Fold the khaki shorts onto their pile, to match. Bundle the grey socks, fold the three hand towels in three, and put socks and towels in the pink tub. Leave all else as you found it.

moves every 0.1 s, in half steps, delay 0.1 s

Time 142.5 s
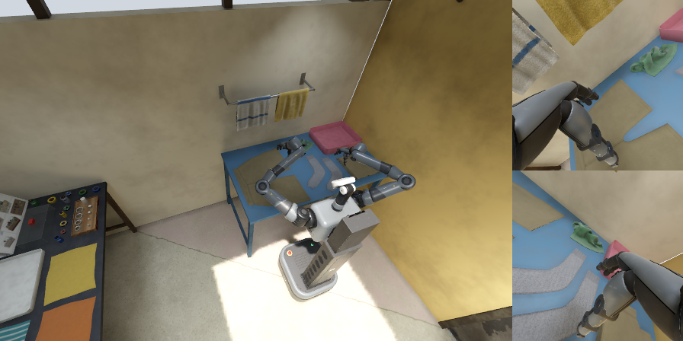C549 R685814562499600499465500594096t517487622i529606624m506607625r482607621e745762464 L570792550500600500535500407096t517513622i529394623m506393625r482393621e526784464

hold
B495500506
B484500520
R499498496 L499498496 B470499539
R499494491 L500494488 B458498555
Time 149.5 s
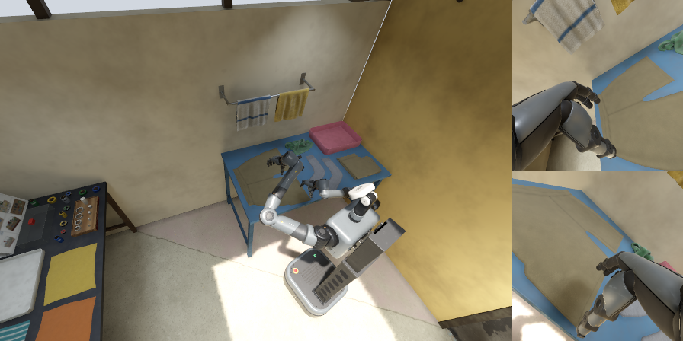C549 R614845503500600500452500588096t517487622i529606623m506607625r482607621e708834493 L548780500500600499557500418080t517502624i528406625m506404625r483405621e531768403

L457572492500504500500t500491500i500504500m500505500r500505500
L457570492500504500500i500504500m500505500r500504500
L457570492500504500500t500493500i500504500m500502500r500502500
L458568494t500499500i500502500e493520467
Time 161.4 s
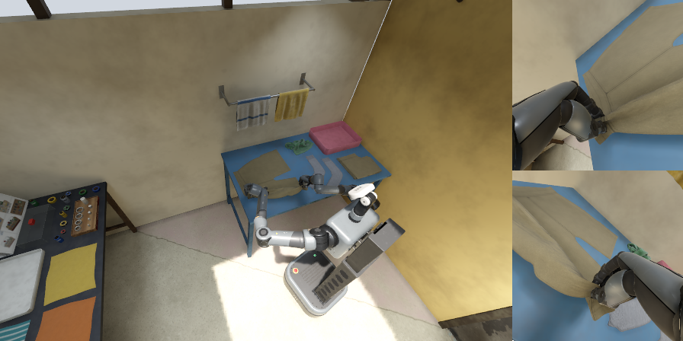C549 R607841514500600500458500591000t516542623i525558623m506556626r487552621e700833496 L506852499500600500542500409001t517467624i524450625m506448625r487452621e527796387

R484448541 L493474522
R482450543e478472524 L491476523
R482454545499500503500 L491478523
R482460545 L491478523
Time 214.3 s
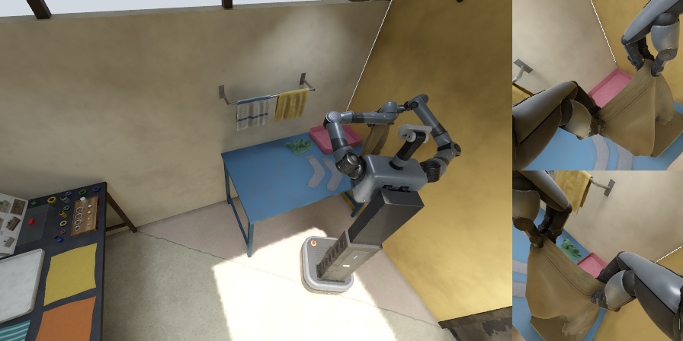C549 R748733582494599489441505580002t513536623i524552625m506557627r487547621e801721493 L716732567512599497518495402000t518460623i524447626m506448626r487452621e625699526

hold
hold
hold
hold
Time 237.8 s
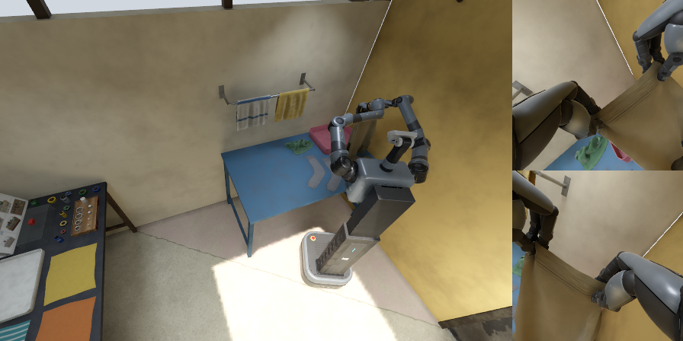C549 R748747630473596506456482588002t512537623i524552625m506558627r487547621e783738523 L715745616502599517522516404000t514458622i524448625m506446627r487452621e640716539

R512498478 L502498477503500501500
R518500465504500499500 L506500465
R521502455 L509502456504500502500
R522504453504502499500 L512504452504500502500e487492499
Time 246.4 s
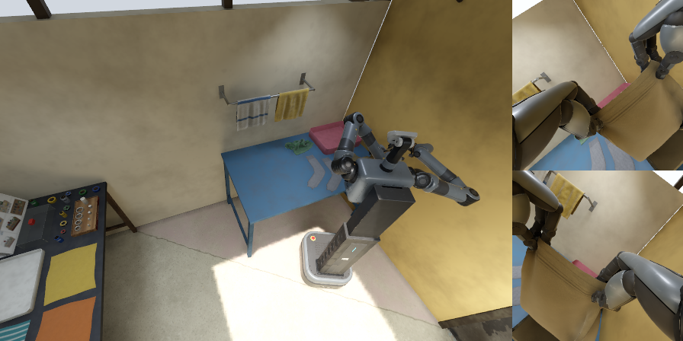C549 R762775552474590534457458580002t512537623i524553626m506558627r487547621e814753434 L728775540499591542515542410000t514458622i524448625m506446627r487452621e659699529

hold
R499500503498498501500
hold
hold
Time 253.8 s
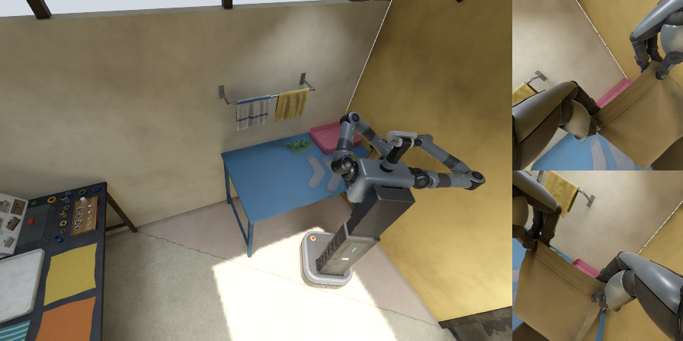C549 R765771565470593523456465583002t512537623i524552626m506558627r487547621e818735449 L731769551497594533518533407000t514458622i524448625m506446627r487452621e653700531

R502498499e495588508
Re489592512
R502500499e482594516 L496500498
R502500499e475592521
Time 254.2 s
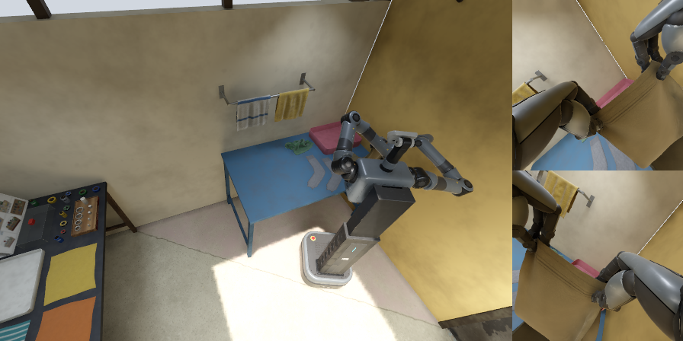C549 R764771565470592523456465583002t512537623i524552626m506558627r487547621e817754451 L731769551497594533518533407000t514458622i524448625m506446627r487452621e654699530

Re470590524
Re464588528
R503500498499502498500e457582533
Re469552522
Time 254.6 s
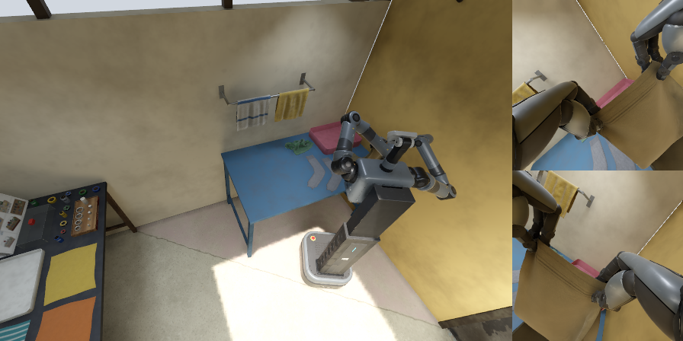C549 R764771565470592523456465583002t512537623i524553626m506558627r487547621e810773456 L731769551497594533518533407000t514458622i524448625m506446627r487452621e654699530

R503498501
hold
hold
hold
R503492505 L495492503
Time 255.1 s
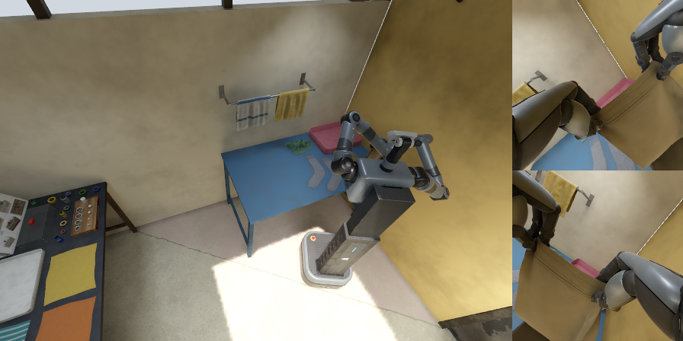C549 R764771565470593523457465583002t512537623i524553626m506558627r487547621e806780459 L731769551497594533518533407000t514458622i524448625m506446627r487452621e654699530

R500484512 L493484512498500501500
R498476523497500499500 L491478520497500502500
R498472530496500501500 L491472527496500501500
R499468532497500499500 L492468532496500501500
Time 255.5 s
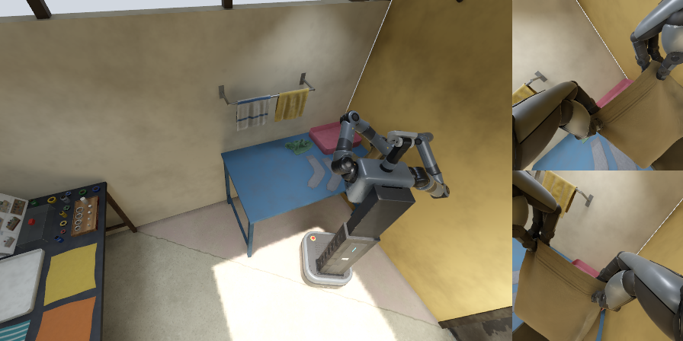C549 R764768567470593522456466583002t512537623i524553626m506558627r487547621e807778463 L730766554496595532518532407000t514458622i524448625m506446627r487452621e652698530

R498468530497500499500 L489468531
R498468530497500499500 L491468530497500502500
R499468532497500499500 L492468532496500501500
R497470533497500499500 L492468532496500501500
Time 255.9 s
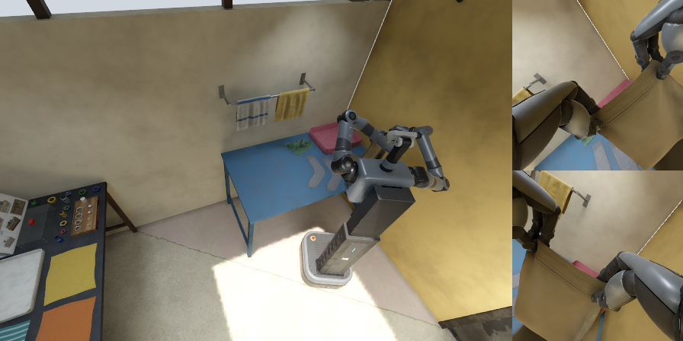C549 R763762574470593519456468584002t512537623i524552626m506558627r487547621e809773472 L729759561496596529518529406000t514458622i524448625m506446627r487452621e647697530

R497472533497500499500 L492468532497500502500
R497474533496500501500 L490470533497500502500
R499474532496500501500 L492470532496500501500e488490496
R500472533496500501500 L493470533496500501500
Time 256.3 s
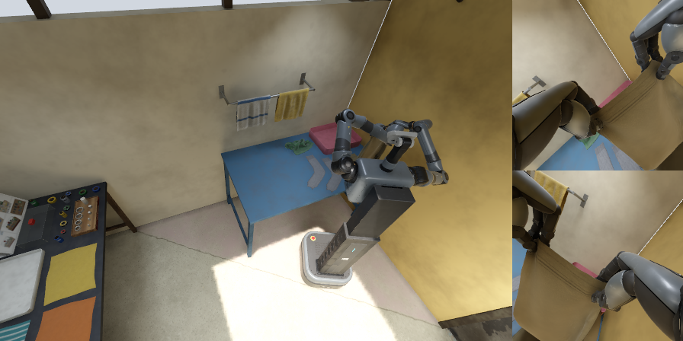C549 R762756581469594516456471585002t512537623i524552626m506558627r487547621e809767481 L728753568495596526518527405000t514458622i524448625m506446627r487452621e644696530

R500470533496500501500 L493466533494500502500
R499470534494500502500 L493466533494498502500
R499470534494500502500 L494466535494498502500
R501472535493502500500 L494466535494500502500
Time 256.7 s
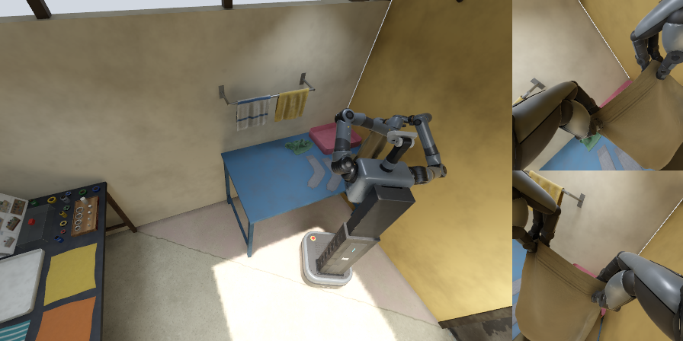C549 R761750589468594512456474586002t512537623i524552626m506558627r487547621e807762491 L727747575495597522519523404000t514458622i524448625m506446627r487452621e643695530

R501472535493502500500 L494466535494500502500
R499472534494500502500 L492466536494498502500
R499474534494500502500 L492466536494498502500
R500478536496500501500 L494470535493498500500
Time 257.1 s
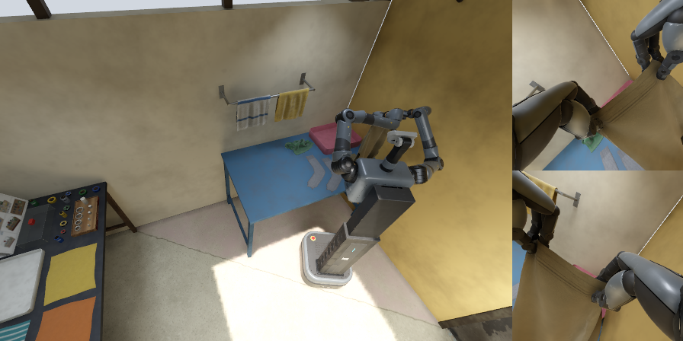C549 R760745597467594507456478587002t512537623i524552626m506558627r487547621e803756501 L727740583494598517519518404000t514458622i524448625m506446627r487452621e644695530

R500480536496500501500 L494474535e512496497
R498484537494500502500 L492480536494498502500
R498488537494500502500 L492484539494498502500
R496494538493500500500 L490490540494500499500
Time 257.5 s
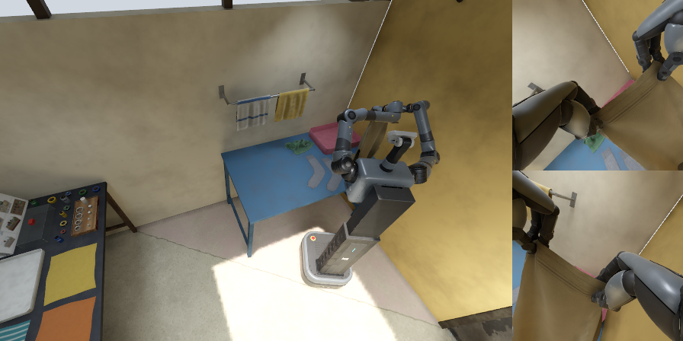C549 R759741605466594502456482588002t512537623i524552626m506558627r487547621e798750509 L726735591493599512521513403000t514458622i524448625m506446627r487452621e647695529

R496498541494500499500 L488496541494500499500
R494500542495500496500 L487500542494498499500
R493502540493500497500 L486502540494498499500
R495502532 L489502534494500499500
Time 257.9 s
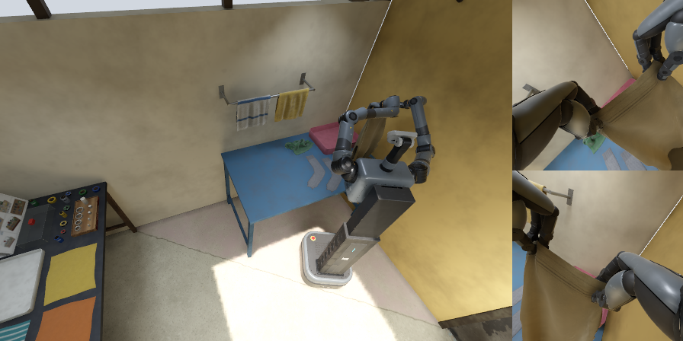C549 R757740614466594498456487589002t512537623i524552625m506558627r487547621e790744517 L724734600494600508522509403000t514458622i524448625m506446627r487452621e650698531

R496504524498500497500 L491500523
R500502512 L493498512
R504498499 L497498502
R505496497 L498496497
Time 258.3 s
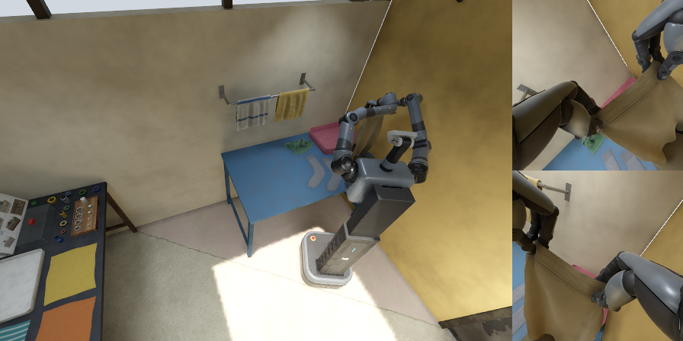C549 R756742619468594495455490589002t512537623i524552625m506558627r487547621e785740522 L723735606495600505522506403000t514458622i524448625m506446627r487452621e652701532

hold
R503498498500500500500
hold
R502500499 L493498500
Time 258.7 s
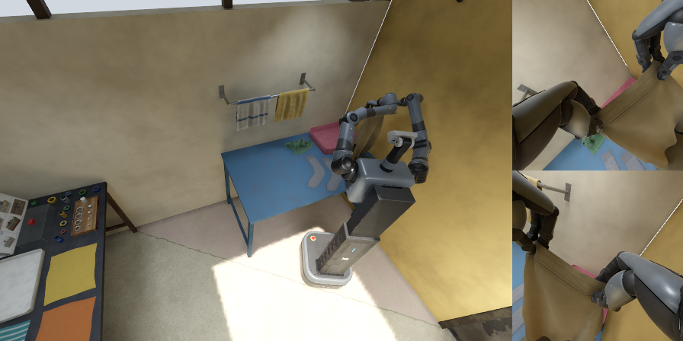C549 R756741619467594495455489589002t512537623i524552625m506558627r487547621e785740521 L723735606495600505522506403000t514458622i524448625m506446627r487452621e652701532

R502498499
hold
hold
hold
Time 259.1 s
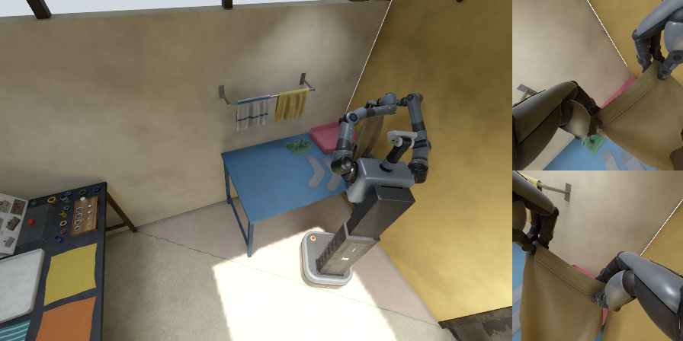C549 R756741619467594495455489589002t512537623i524552625m506558627r487547621e785740522 L723735606495600505522506403000t514458622i524448625m506446627r487452621e652701532

hold
hold
hold
hold
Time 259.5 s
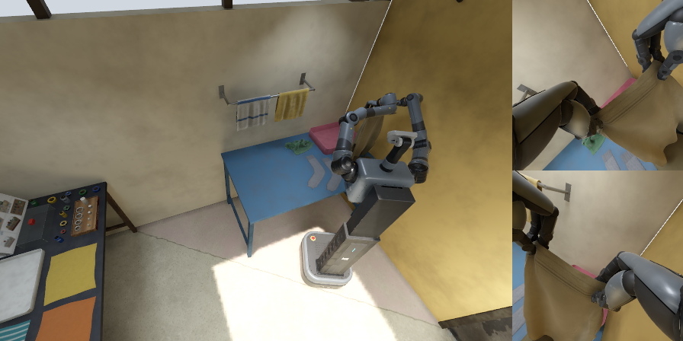C549 R756741619467594495455489589002t512537623i524552625m506558627r487547621e785740522 L723735606495600505522506403000t514458622i524448625m506446627r487452621e652701532

hold
hold
hold
hold
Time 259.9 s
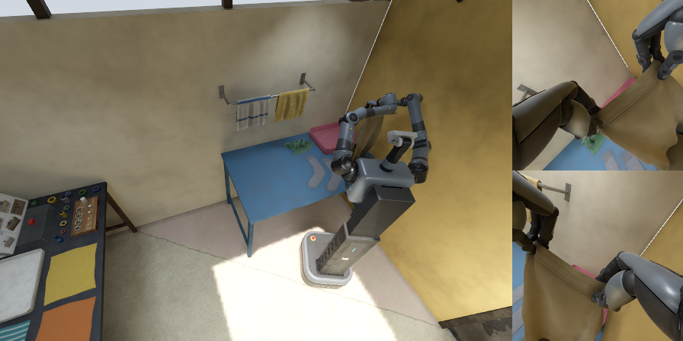C549 R756741619467594495455489589002t512537623i524552625m506558627r487547621e785740522 L723735606495600505522506403000t514458622i524448625m506446627r487452621e652701532

hold
hold
hold
hold
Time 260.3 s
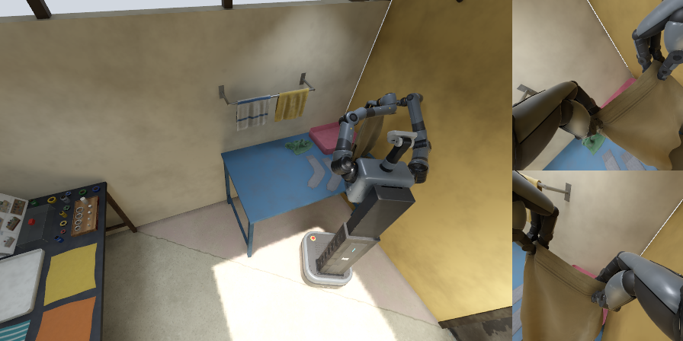C549 R756741619467594495455489589002t512537623i524552625m506558627r487547621e785740522 L723735606495600505522506403000t514458622i524448625m506446627r487452621e652701532

hold
hold
hold
hold
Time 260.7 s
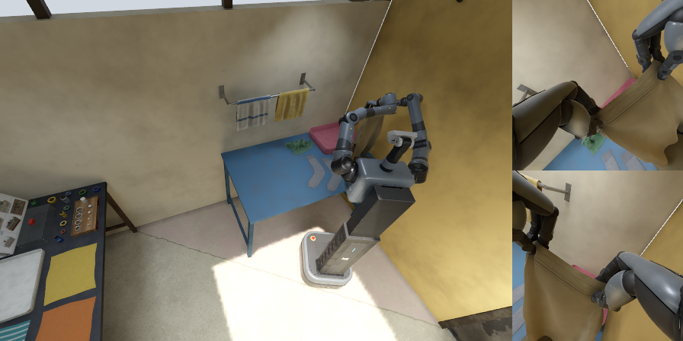C549 R756741619467594495455489589002t512537623i524552625m506558627r487547621e785740522 L723735606495600505522506403000t514458622i524448625m506446627r487452621e652701532

hold
hold
hold
hold
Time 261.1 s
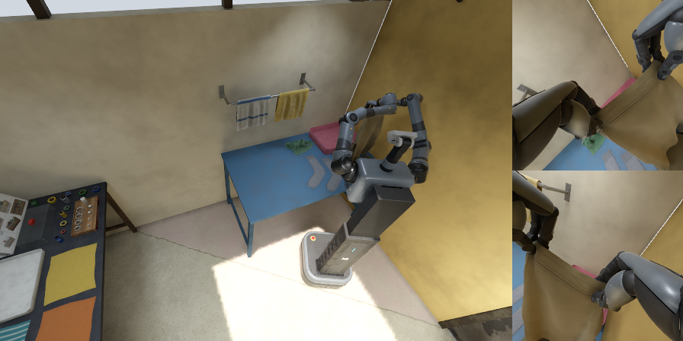C549 R756741619467594495455489589002t512537623i524552625m506558627r487547621e785740522 L723735606495600505522506403000t514458622i524448625m506446627r487452621e652701532

hold
hold
R508506497 L502504499
R512514497 L507512496
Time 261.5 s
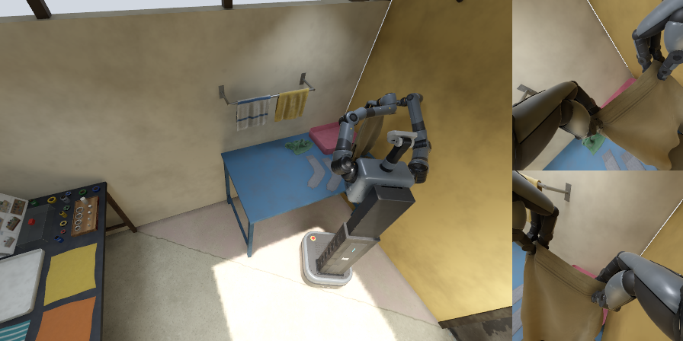C549 R756741619467594495455489589002t512537623i524552625m506558627r487547621e785740522 L723735606495600505522506403000t514458622i524448625m506446627r487452621e652701532

R517520494503500501500 L510518493501500502500
R521522489 L514522489503500501500e503500498
R519518481503502501500 L511518481503500501500
R516512473503502501500 L509510473
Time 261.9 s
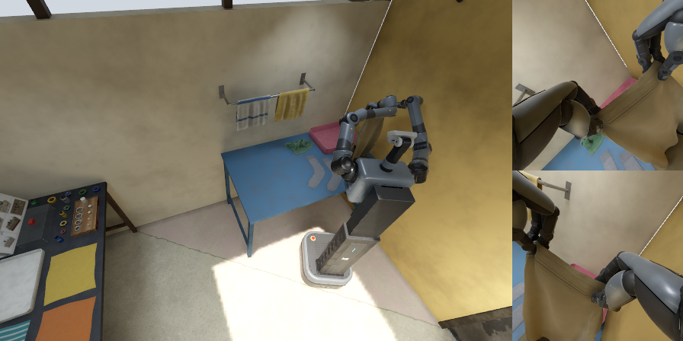C549 R759746618467594496455488589002t512537623i524552625m506558627r487547621e787744519 L725740605495600506522507403000t514458622i524448625m506446627r487452621e653702532

R516508466503500501500 L507504467504500502500
R515506464503500501500 L508504464
R515506464503500501500 L508504464503500501500
R515506464503500501500 L508506464503502501500
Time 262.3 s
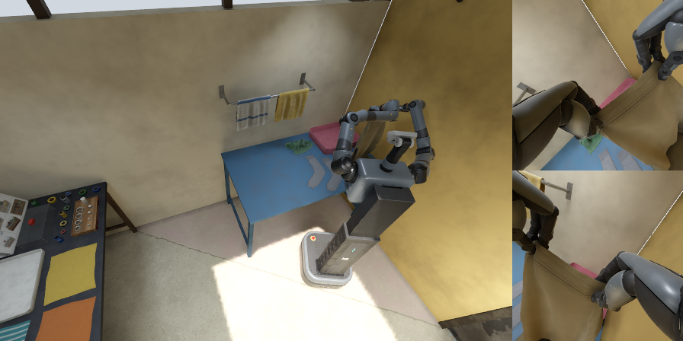C549 R761748612466594499456485589002t512537623i524552625m506558627r487547621e793749514 L728742599494599509522510403000t514458622i524448625m506446627r487452621e653701531

R513508465504502499500 L506508465504502502500
R511508466504502499500 L504508466506500501500
R509510466504500499500 L501510466504500499500
R506510465504500499500 L499512465504500499500e489488498
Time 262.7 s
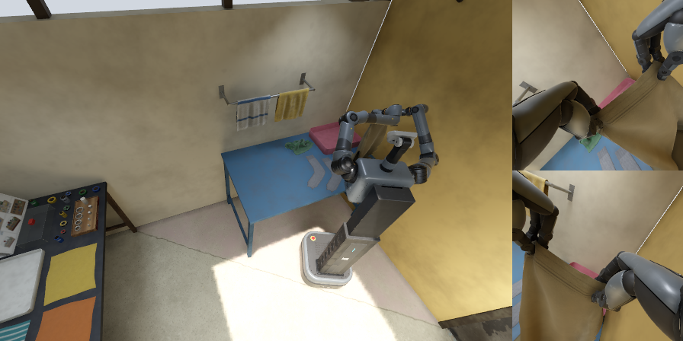C549 R764750605466594502457482589002t512537623i524552625m506558627r487547621e799754506 L730744592493599512521513403000t514458622i524448625m506446627r487452621e651700531

R506512465504500499500 L497512466504500499500e491488497
R507512467505500497500 L500512467504500499500e493492497
R505514468505500497500 L500516467504502499500
R506514470504500499500 L498516468504502499500
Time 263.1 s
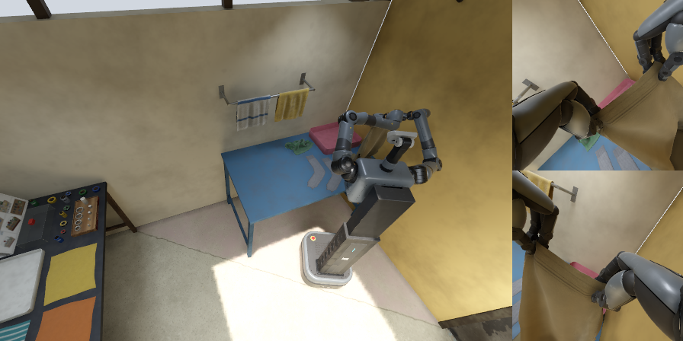C549 R764753598466594506457479588002t512537623i524552626m506558627r487547621e803759499 L731747585494599516521517404000t514458622i524448625m506446627r487452621e650698531

R506514470503500498500 L499518469504500499500
R506514470505500497500 L499520469503500501500
R505516471505500497500e515510464 L499520469503502501500
R505518471504500495500e515506464 L498520471504502499500
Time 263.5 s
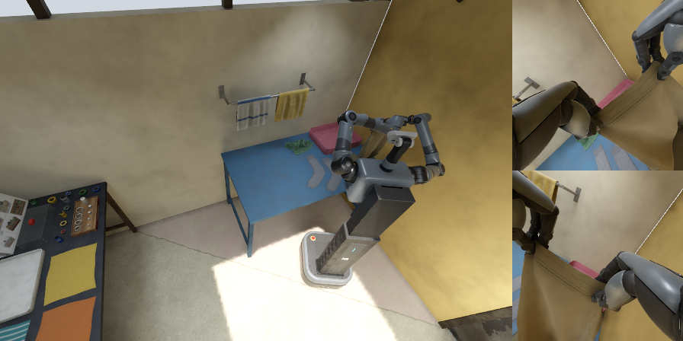C549 R765756592467594510457476587002t512537623i524552626m506558627r487547621e806763491 L732751579495598519520520404000t514458622i524448625m506446627r487452621e649698531

R506518472505498497500 L499522472
R506520472505498497500 L499524472503500501500
R505520475 L499524472504502499500
R505520475502500496500 L498524475
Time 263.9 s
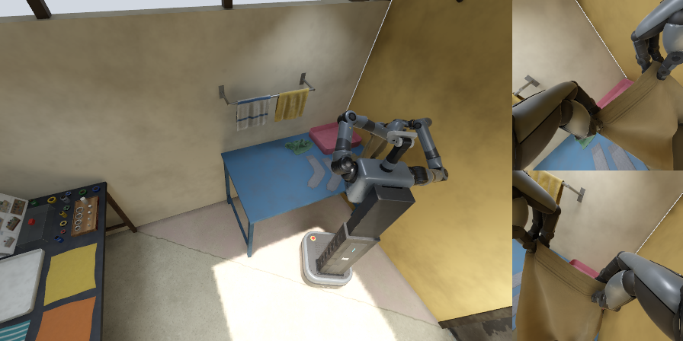C549 R766760586469594513456473586002t512537623i524552626m506558627r487547621e809765484 L733756573496597522519523405000t514458622i524448625m506446627r487452621e649699531

R505520475504500495500 L496524476502500499500
R505522478504500495500 L498526475502500499500e504500499
R505522478502498496500 L498526475502500499500
R505522478501498494500 L497526478502500499500
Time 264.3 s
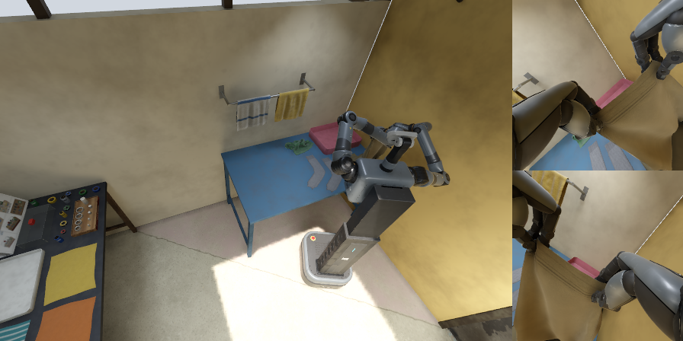C549 R767765582471594516456472585002t512537623i524552626m506558627r487547621e809768477 L733762568498597525518525405000t514458622i524448625m506446627r487452621e650700532

R505522478 L497528478502502499500
R504524481502500496500 L496528479
R502526482504498495500 L496530479502500499500
R504524481 L496528479502500499500
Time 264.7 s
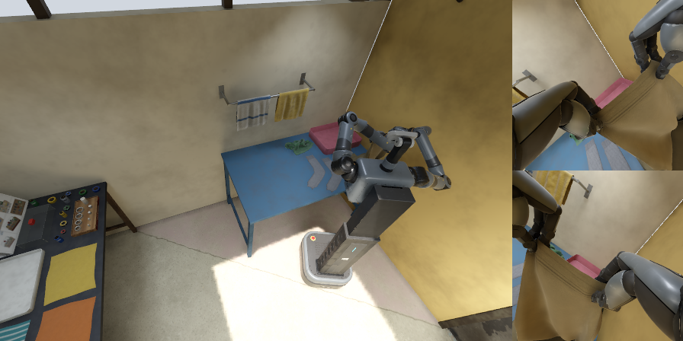C549 R767770577473595517454472585002t512537623i524552626m506558627r487547621e810771471 L734768564499597526518526405000t514458622i524448625m506446627r487452621e651702532

R504520483502500496500 L496524483
R503514491 L497518488500502500500
R504506495
L495502496
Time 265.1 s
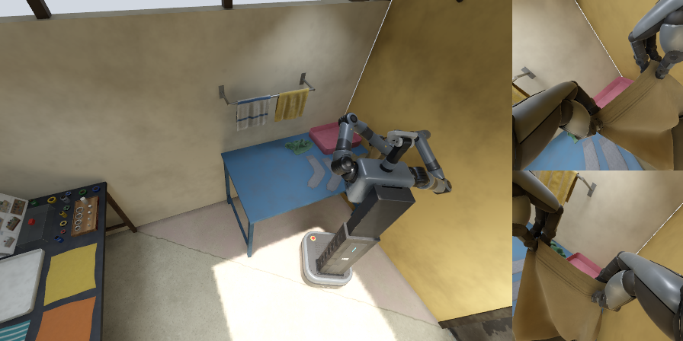C549 R768774574475595518453472584002t512537623i524552626m506558627r487547621e809773467 L734773561500596527518527405000t514458622i524448625m506446627r487452621e652704533

R502500499
hold
hold
hold
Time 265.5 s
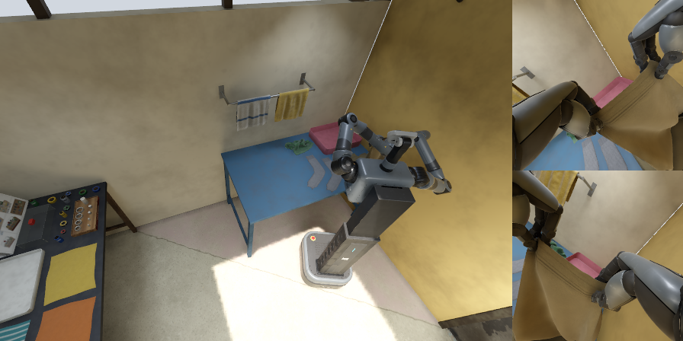C549 R767775574475595518453472584002t512537623i524552626m506558627r487547621e809773466 L734774560501596527518527405000t514458622i524448625m506446627r487452621e652704533

hold
hold
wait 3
R502492503499500498500 L493494504
R502484511499502498500 L492486513498502501500
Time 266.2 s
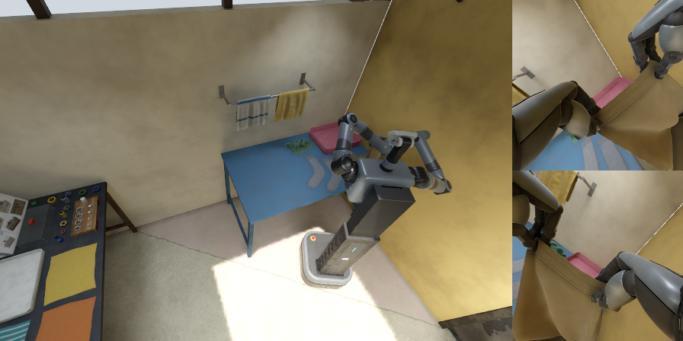C549 R767775574475595518453472584002t512537623i524552626m506558627r487547621e809773466 L734774560501596527518527405000t514458622i524448625m506446627r487452621e652704533

R500476519497504499500 L491476523497504502500e483486496
R498472523496506501500 L490470528497504502500
R499470524497506502500 L489466531497504502500
R499470524497506502500 L489466531497504502500
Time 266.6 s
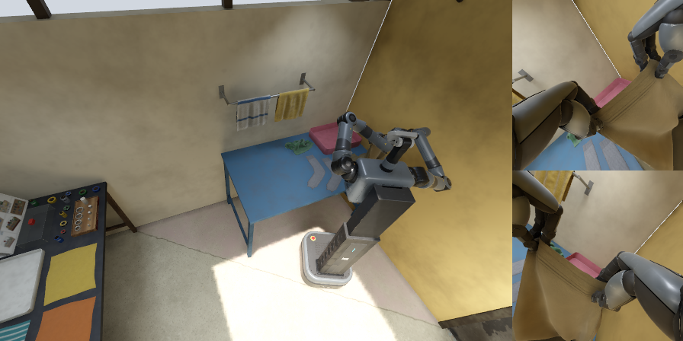C549 R767771578475595517456473586002t512537623i524552626m506558627r487547621e810771472 L733769565501597525515525404000t514458622i524448625m506446627r487452621e649702533

R500470526497506502500 L490466533497504502500
R499470527497506499500 L489468534497506502500
R499472527497506499500 L489470534496506501500
R499474527497506502500 L489470534496504501500
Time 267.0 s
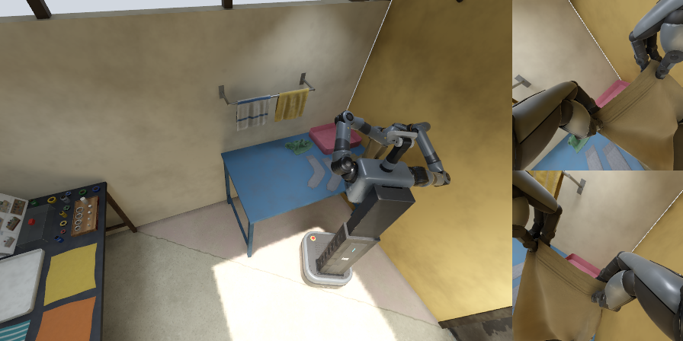C549 R766765583474595515460475588002t512537623i524552626m506558627r487547621e810767479 L732762572500597523512523403000t514458622i524448625m506446627r487452621e645701533

R499474527497506502500 L490470535498504501500e486490497
R499474527497508502500 L490472535498506501500e486490497
R498476530496508501500 L488472536497504502500
R497478528496506501500 L488474536497504502500
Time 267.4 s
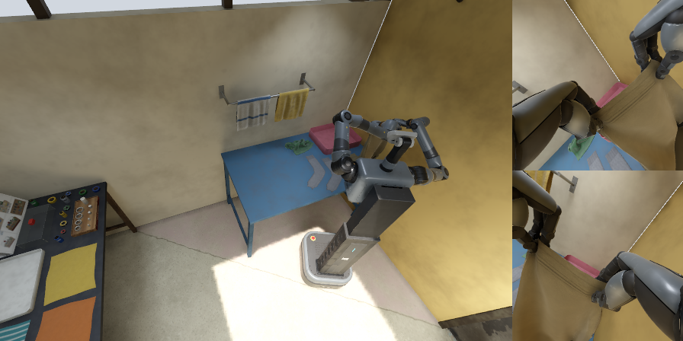C549 R765759590473595514464477591002t512537623i524552625m506558627r487547621e808763486 L730757580501598521508520402000t514458622i524448625m506446627r487452621e642699533

R498478530497506502500 L489474538496504501500
R496478531497506502500 L489474538496504501500
R496478531496506501500 L489476538496504501500
R496480531496506501500 L487476539494504502500
